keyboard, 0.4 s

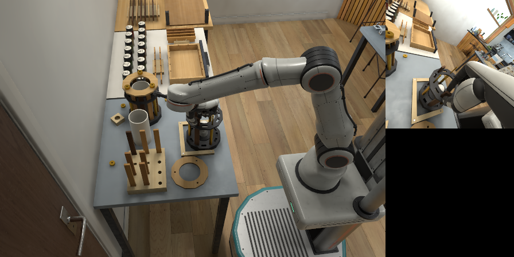R 21 925 816, 2 100 3, 53 -4 85, 4, tips 21 48 177, 22 85 178, 9 61 103, -14 58 92, -31 56 83. Base. Camera 1950, 0 77 64, 100 0 0

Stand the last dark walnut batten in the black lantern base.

> a49 r30 s10 i1 q7 j2 index 1 0 0 middle 0 1 1 ring 0 -1 1 little 1 -1 2
